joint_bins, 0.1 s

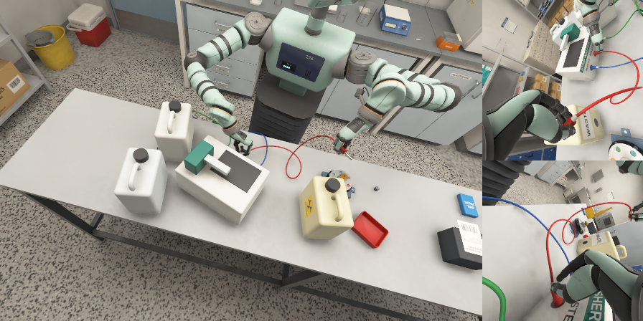R joints 73 44 -57 88 116 -71 -37, 541 -42 67, 28 6 -96, -21 98 0, 0, tips 14 31 103, 14 50 104, 5 37 58. L joints 97 85 -62 111 122 -93 43, 486 262 264, 0 23 -97, -84 52 13, 10, tips 13 -27 105, 21 -49 106, 6 -50 105. Torso joints 250. Base. Camera 1042 106 853, -51 -15 -85, -43 89 11

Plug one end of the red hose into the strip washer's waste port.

133 134 128 137 128 129 146 47 128 128 128 128 128 128 128 128 128 123 130 130 133 125 135 123 0 128 128 128 128 128 128 128 128 128 128 128 128 128
